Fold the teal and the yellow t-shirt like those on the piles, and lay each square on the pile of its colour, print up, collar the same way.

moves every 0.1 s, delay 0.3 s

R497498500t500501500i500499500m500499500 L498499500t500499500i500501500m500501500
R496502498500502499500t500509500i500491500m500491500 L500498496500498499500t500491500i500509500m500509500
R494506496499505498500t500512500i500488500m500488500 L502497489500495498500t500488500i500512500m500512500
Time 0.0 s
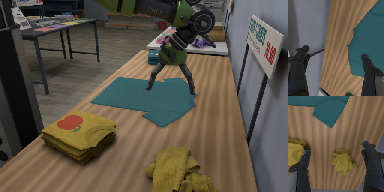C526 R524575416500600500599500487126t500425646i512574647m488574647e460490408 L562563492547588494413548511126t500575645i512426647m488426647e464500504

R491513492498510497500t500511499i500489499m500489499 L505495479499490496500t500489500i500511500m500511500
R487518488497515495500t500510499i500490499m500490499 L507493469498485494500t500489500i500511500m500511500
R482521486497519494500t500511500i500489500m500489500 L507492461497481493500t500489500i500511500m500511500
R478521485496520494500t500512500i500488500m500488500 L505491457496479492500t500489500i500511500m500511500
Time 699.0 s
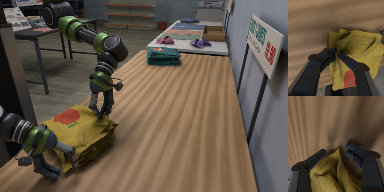C526 R445617365544590503410544496050t500466645i512533647m488532647e344526402 L464599413496599484444485418000t500513646i512495648m488495647e410524488

R511499507
R510499506
R508499505
R505497504500499499500
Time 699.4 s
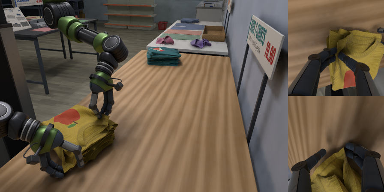C526 R449617367543590503410543496050t500466645i512533647m488532647e347526401 L464599413496599484444485418000t500513646i512495648m488495647e410524488

R502495502501498498500
R499492500502496497500
R497490499502495496500
R497488499502494495500
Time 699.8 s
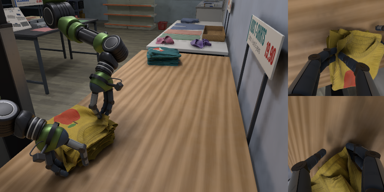C526 R451616368544590503410544495050t500466645i512533647m488532647e348526400 L464599413496599484444485418000t500513646i512495648m488495647e410524488

R497488499502493495500
R497489500503491494500
R497490500503489495500
R496491500503486494500
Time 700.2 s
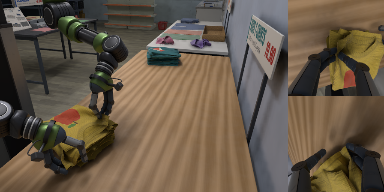C526 R450613368548587508413549491050t500466645i512533647m488533647e347526400 L464599413496599484444485418000t500513646i512495648m488495647e410524488

R496492500502484495500
R496492501502482495500
R496493501502482495500
R496494501501482495500
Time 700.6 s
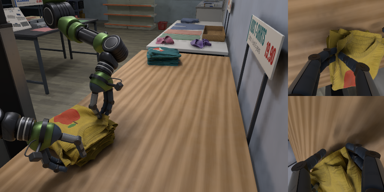C526 R449610368551584518418554480050t500466645i512533647m488533647e349526398 L464599413496599484444485418000t500513646i512495648m488495647e410524488

R496494501501483495500
R497495501500484496500
R497495502501484497500
R497496502500484497500
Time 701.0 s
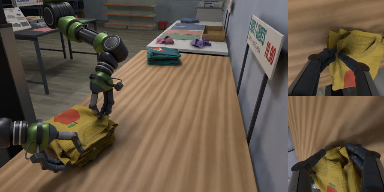C526 R449608368551581529427559465050t500466645i512533647m488533647e353524393 L464599413496599484444485418000t500513646i512495648m488495647e410524488

R497496502501485498500
R497497501500489499500
hold
hold
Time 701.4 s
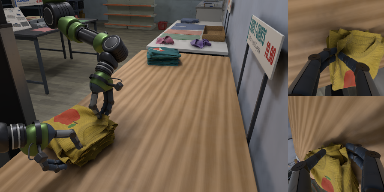C526 R448607369548579539437562453050t500466645i512533647m488533647e359522387 L464599413496599484444485418000t500513646i512495648m488495647e410524488

hold
hold
R499500501t500502500i500497500m500497500
R499501501t500505500i500495500m500495500
R498502501i500495500m500495500
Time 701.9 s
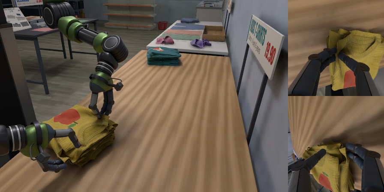C526 R447607369546578541439562450050t500466645i512533647m488533647e360521385 L464599413496599484444485418000t500513646i512495648m488495647e410524488

R497502501t500505500i500495500m500495500
R497502501t500505500i500495500m500495500
R497501501t500505500i500495500m500495500
R497501501t500505500i500495500m500495500
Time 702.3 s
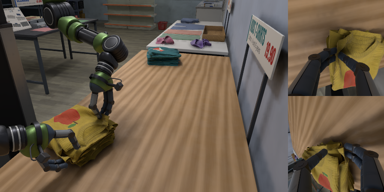C526 R447607369546578541439562450040t500471645i512528647m488527647e361521385 L464599413496599484444485418000t500513646i512495648m488495647e410524488

R497501501t500505500i500495500m500495500
R497502501t500505500i500495500m500495500
R497502501t500505500i500495500m500495500
R497501501t500505500i500495500m500495500
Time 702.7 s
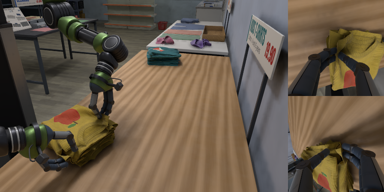C526 R446608369546578541439562450028t500477645i512522647m488522647e361521384 L464599413496599484444485418000t500513646i512495648m488495647e410524488

R497501501t500505500i500495500m500495500
R497502500t500505500i500495500m500494500
R497502499t500505500i500495500m500494500
R497502499t500505500i500495500m500494500
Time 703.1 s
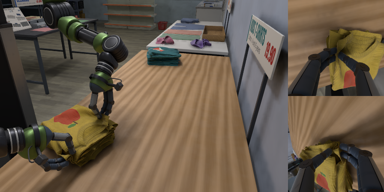C526 R445609369546578541439562450016t500483645i512516647m488516647e360521384 L464599413496599484444485418000t500513646i512495648m488495647e410524488

R497501499t500505500i500495500m500494500
R497501499t500505500i500495500m500494500
R497501498t500505500i500495500m500494500
R497501499t500505500i500494500m500494500
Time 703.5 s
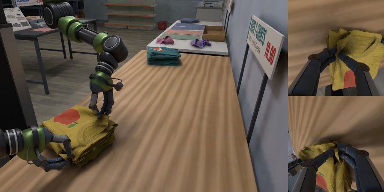C526 R445610369546578541439562450004t500489645i512510647m488509647e361521384 L464599413496599484444485418000t500513646i512495648m488495647e410524488

Rt500505500i500494500m500494499
Rt500506499i500493499
Rt500509496i500492497m500491496
Rt500522488i500482491m500480490
